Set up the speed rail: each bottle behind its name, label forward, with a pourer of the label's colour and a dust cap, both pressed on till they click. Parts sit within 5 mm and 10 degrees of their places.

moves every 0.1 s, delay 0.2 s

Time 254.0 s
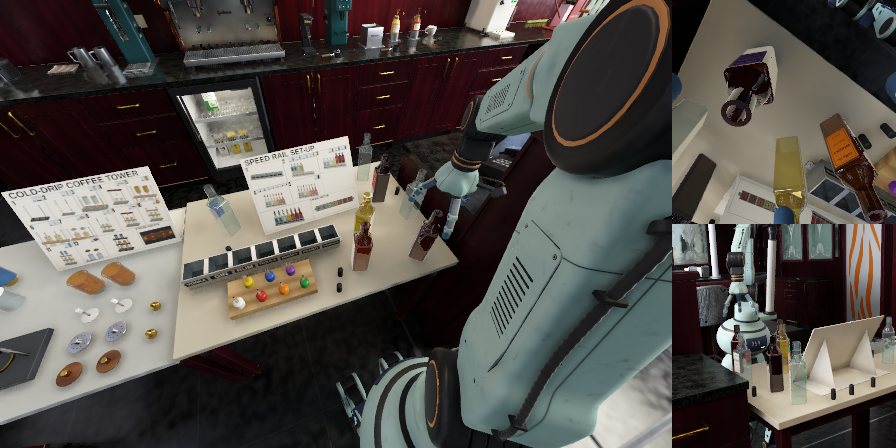C551 R575614356500600501409500458142t500418647i571541647m429541647e552511282

hold
R500497500
R500489501e500489500
R499480502e501479501
R499476503501500500500e502473501
R499483501e502475502
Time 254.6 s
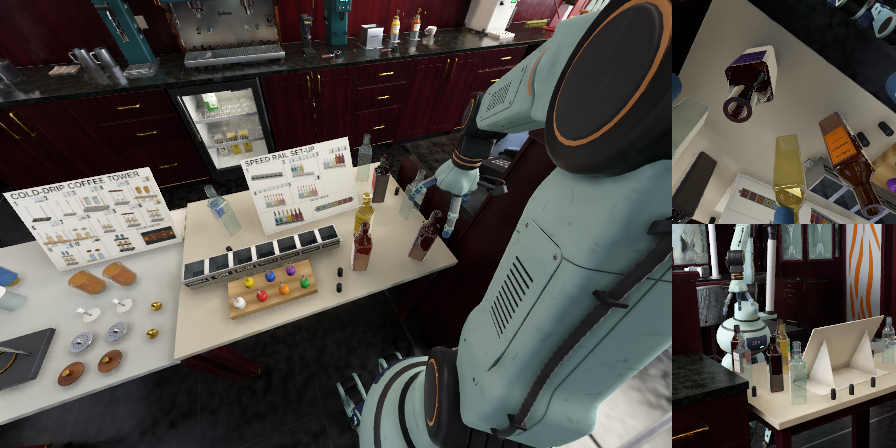C551 R574613356500600501409500458142t500418647i571541647m429541647e552511282

R501489498e502481504
R501497497499500500500
R501501498
hold
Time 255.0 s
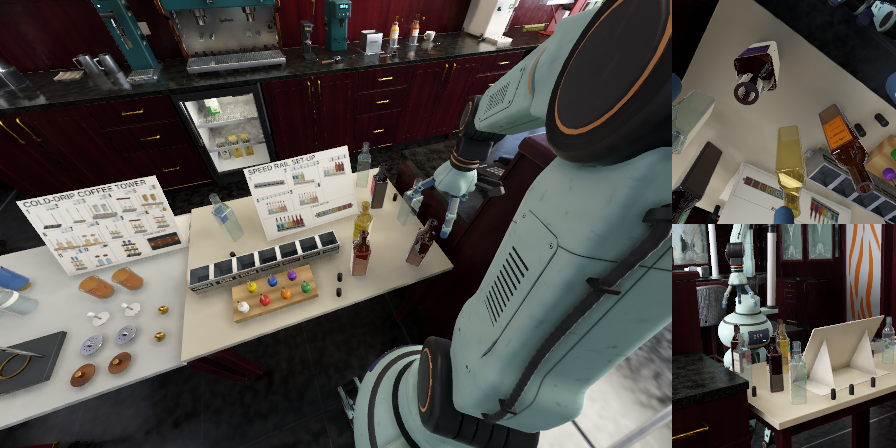C551 R574615357500600501409500458142t500418647i571541647m429541647e552511283

hold
hold
B501499501
B508496506
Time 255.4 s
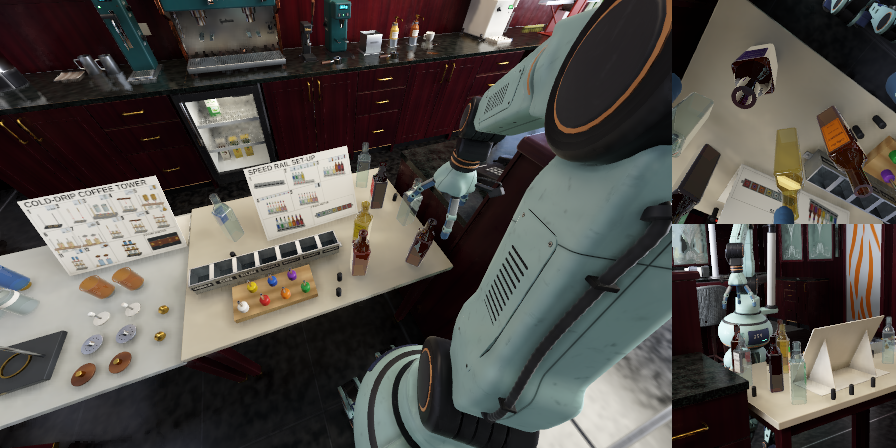C551 R574615356500600501409500458142t500418647i571541647m429541647e552510284

B519491515
B531485524
B542479533
B550476539
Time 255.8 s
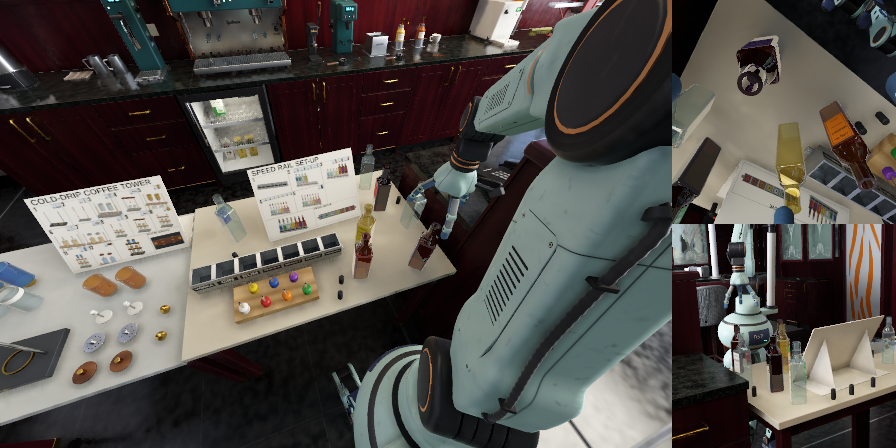C551 R574614357500600501409501458142t500418647i571541647m429541647e552510283

B554474542
B554474542
B553475541
R500500500 B546478536
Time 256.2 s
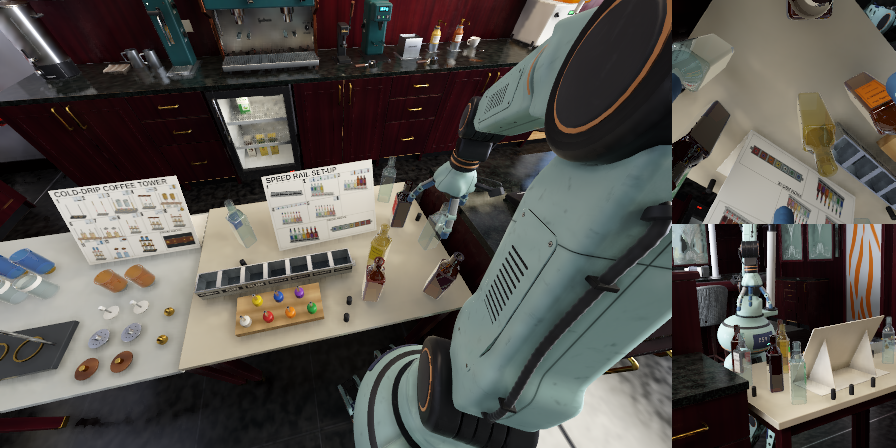C551 R574615356500600501409500458142t500418647i571541647m429541647e552510280

B537482530
B526487521
B515493512
hold
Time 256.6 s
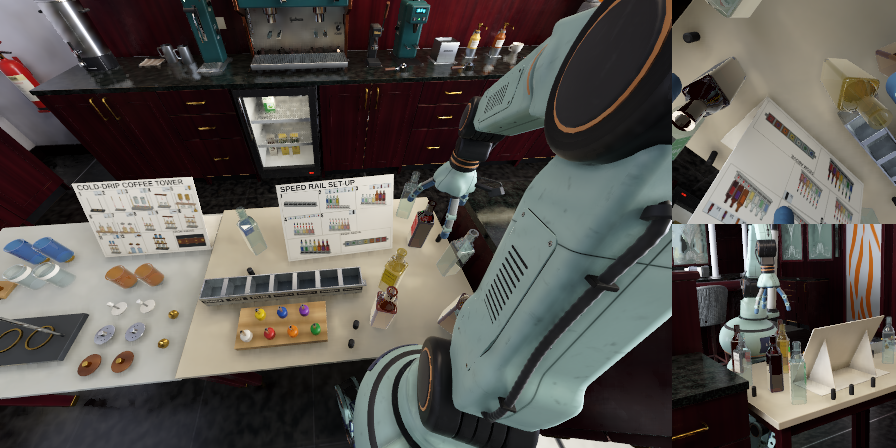C551 R574615356500600500409500458142t500418647i571541647m429541647e552511281

hold
hold
hold
hold
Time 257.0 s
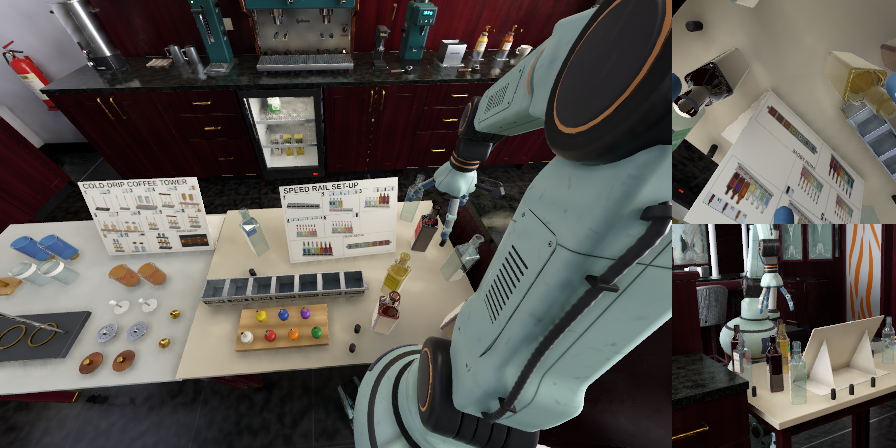C551 R574615356500600501409500458142t500418647i571541647m429541647e552510284

hold
hold
hold
R493500501t500512500i490494500m510494500
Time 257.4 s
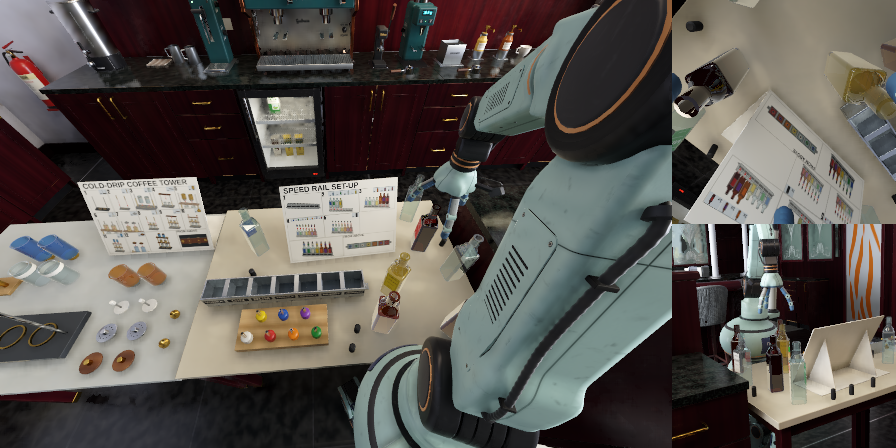C551 R574615356500600501409500458142t500418647i571541647m429541647e552510283

R483501503
R467501505500501500500t500511500i491495500m509495500
R454501506500503500500t500507499i491495499m509495499
R445502508500505500500t500506500i491495500m509495500
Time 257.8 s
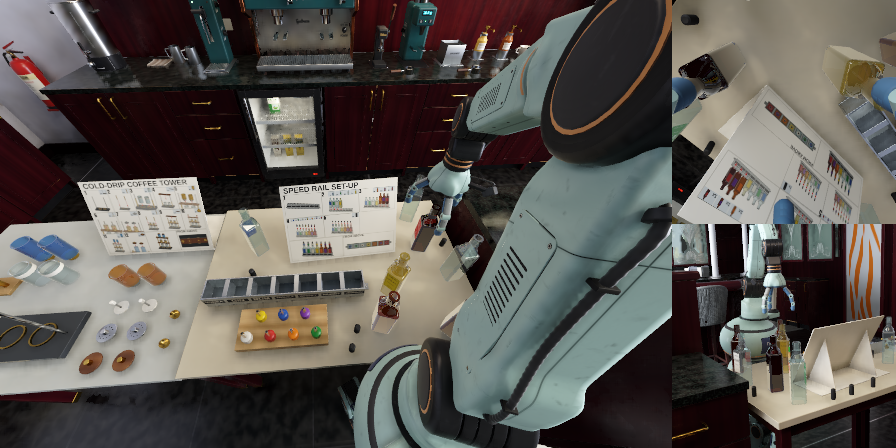C551 R569615357500600501409500458126t500429647i562535647m438535647e551510283

R440503509500506500500t500505500i491495500m509495500
R439502509500506501500t500506500i490494500m510494500
R438502508500506501500t500507500i490494500m510494500
R438502508500506501500t500508500i490494500m510494500
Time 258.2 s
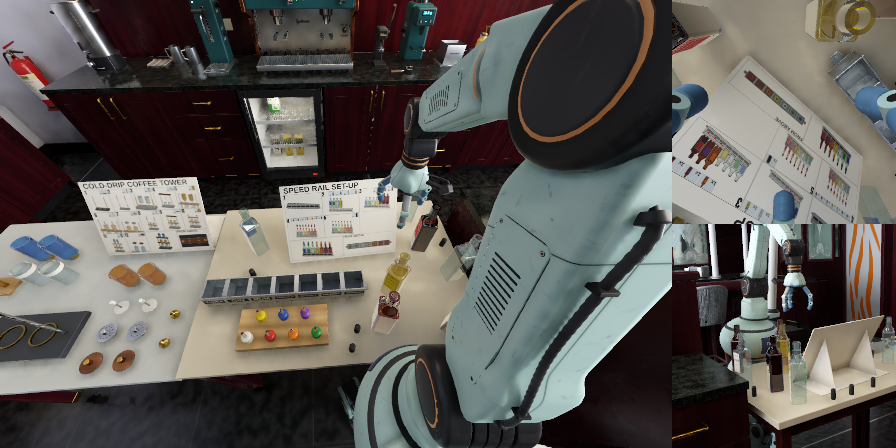C551 R545616360501600501406501465106t500436647i552530647m448530647e547511284

R438503509500507501500t500508500i490494500m510494500
R438503509500507501500t500508500i490494500m510494500
R438503509500507501500t500508500i489494500m511494500
R438504509500507501500t500508500i490494500m510494500
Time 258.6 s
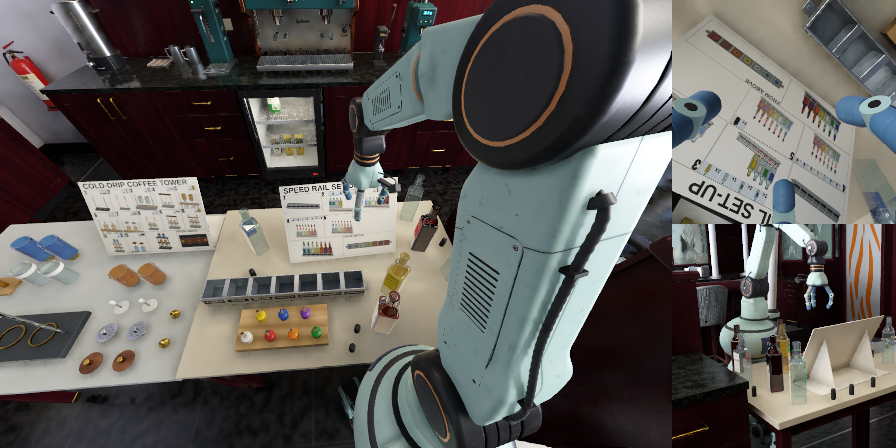C551 R518617364501600501403501475082t500446647i540523647m460523647e540513289

R439504509500506501500t500511500i495497500m505497500
R439502509500506501500t500512500i496498500m504498500
R438501509500507501500t500512500
R438502509500507501500t500504499i492495498m508495498
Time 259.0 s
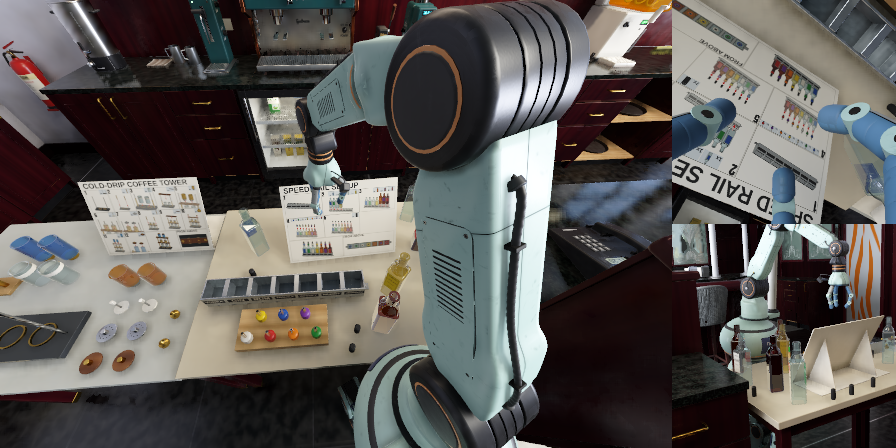C551 R491618367501600500401501484059t500457647i530517647m470517647e530519297

R438504509500507501500t500514495i479488491m521488491
R440506509500506501500t500506499i494496498m506496498
R439510509500506501500t500501501i506504502m494504502
R440514509501507501500
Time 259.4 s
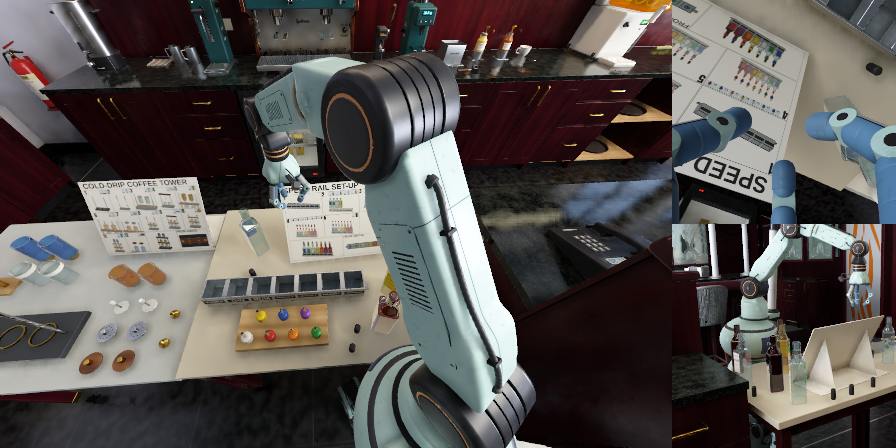C551 R465619371501600500400501495031t500470644i518510643m482510643e516528305

R441517509501507501500
R446518508500506501500
R453519508500505501500
R468517505
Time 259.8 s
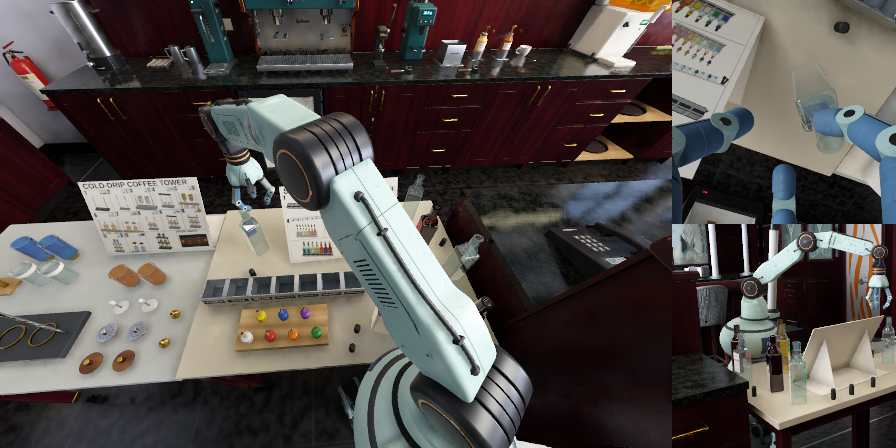C551 R439625374501600500400501504048t500468646i527516647m473516647e500545312

R483513503501502501500
R493506501
R498502501
R500500501
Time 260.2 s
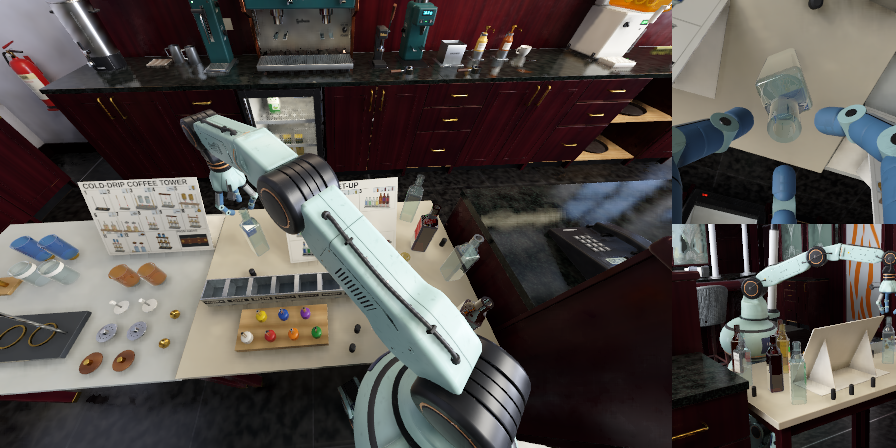C551 R427632376500600500400500509049t500468647i528516647m472516647e489563316

hold
R500501500
R500507501
R500515503t500506500i495497500m505497500
R500521503t500512500i490494500m510494500
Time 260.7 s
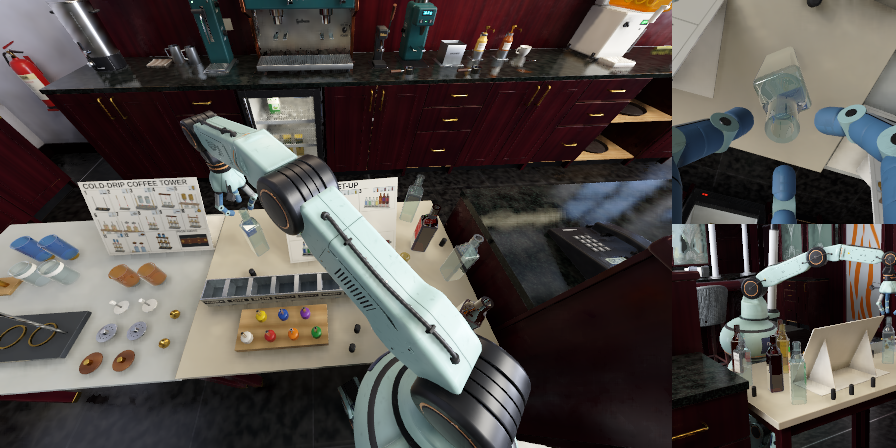C551 R426632376500600500400500509049t500468647i528516647m472516647e489564316

R500524502t500512500i489494500m511494500
R500519501t500503499i496497498m504497498
R500512500t500512495i484491492m516491492
R500505500t500520489i475485484m525485484
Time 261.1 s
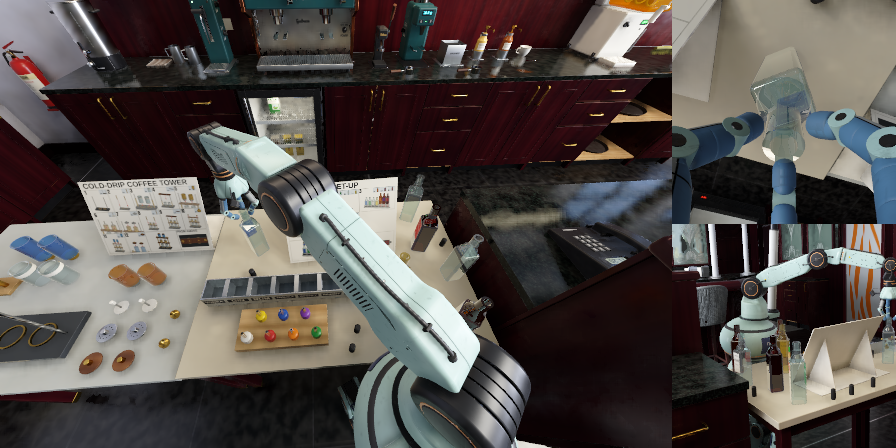C551 R426640377500600500400500509031t500478647i521512647m479512647e488567317

R500502500t500518492i479488488m520488489
Ri479488488m520488488
Rt500519490i476487485m523487485
R500501501t500523487i471484480m528484480
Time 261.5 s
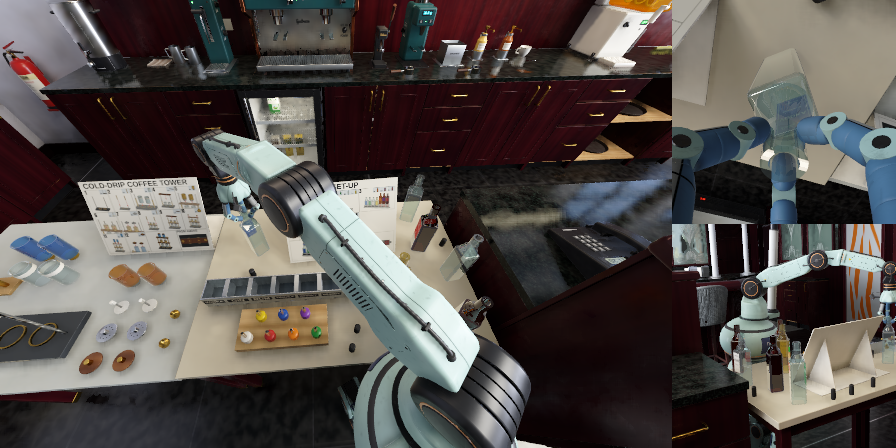C551 R426643377500600500400500509022t500481645i517509644m484509644e488568317

R500499501t500526485i469483477m530482477
R500496501500499500500
R499489499500497499500
R498481495500494499500
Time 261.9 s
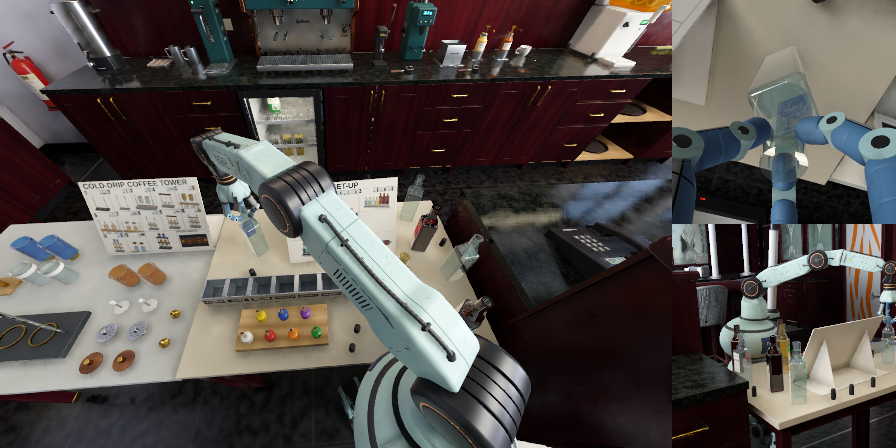C551 R426643377500600500400500509021t500481645i516509644m484509644e488568317

R497474489501488497500
R498472483501483496500
R496469479501478495500
R495471476502474493500
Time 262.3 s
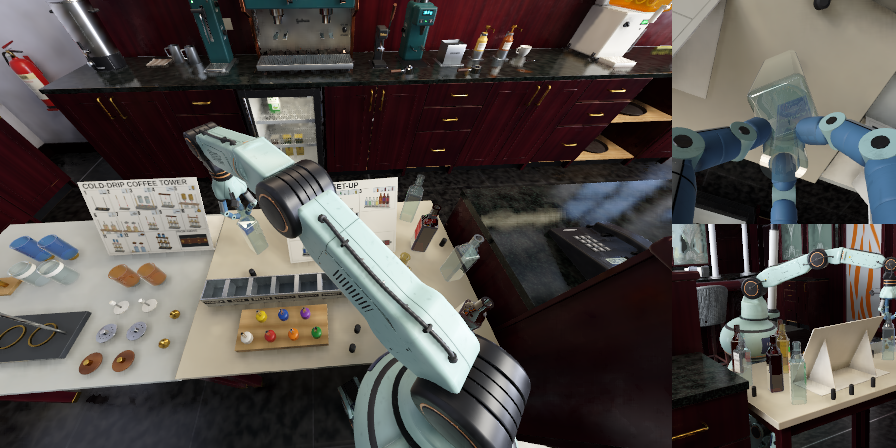C551 R426637375502600501400502499021t500481645i516509644m484509644e487566315

R493476475503472493500
R493481475503472493500
R492484475504471493500
R492487476505471494500
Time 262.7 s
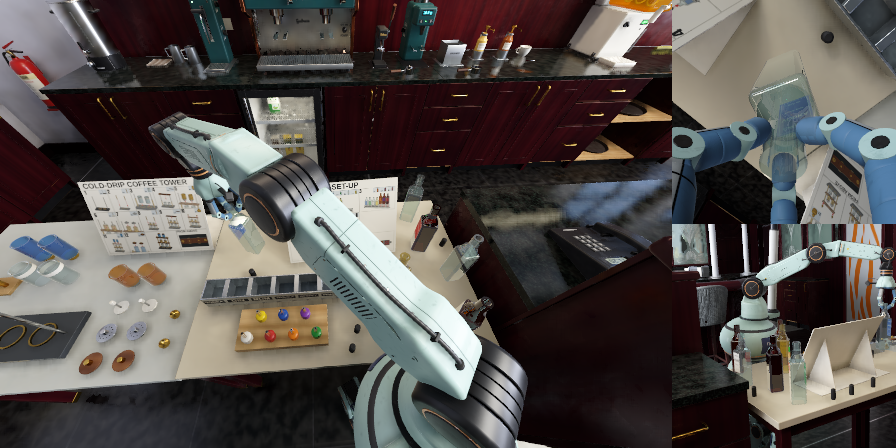C551 R424626365510599506408512463021t500481645i516509644m484509644e486558308

R492489476506471495500
R492490476506471496500
R493490476505471496500
R493490476504471497500
